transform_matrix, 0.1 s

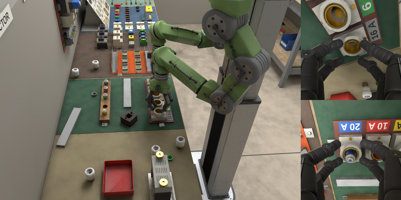R 243 -190 71, 0 0 -100, 0 100 0, 33, tips 18 -24 146, 18 25 147, -18 24 146, -18 -24 146. L 261 64 66, 5 13 -99, -90 43 1, 28, tips 19 23 146, 18 -21 145, -18 -20 145, -18 21 146. Base. Camera 392 1032 927, -7 -76 -64, -100 8 2
right matrix: -1.000 0.000 0.000 0.243 0.000 1.000 -0.004 -0.190 0.000 -0.004 -1.000 0.071; gripper: 0.033; thumb: 0.018 -0.024 0.146; index: 0.018 0.025 0.147; middle: -0.018 0.024 0.146; ring: -0.018 -0.024 0.146
left matrix: -0.423 -0.905 0.053 0.261 -0.895 0.426 0.131 0.064 -0.142 0.008 -0.990 0.066; gripper: 0.028; thumb: 0.019 0.023 0.146; index: 0.018 -0.021 0.145; middle: -0.018 -0.020 0.145; ring: -0.018 0.021 0.146
base: 0.000 0.000 0.000

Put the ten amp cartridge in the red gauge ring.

right matrix: -1.000 -0.031 0.001 0.260 -0.031 1.000 -0.003 -0.185 -0.001 -0.003 -1.000 0.089; gripper: 0.032; index: 0.018 0.023 0.147; ring: -0.018 -0.024 0.147
left matrix: -0.558 -0.828 0.047 0.283 -0.821 0.560 0.114 0.063 -0.120 0.025 -0.992 0.080; gripper: 0.030; thumb: 0.019 0.024 0.147; index: 0.018 -0.024 0.147; middle: -0.018 -0.024 0.147; ring: -0.018 0.024 0.147
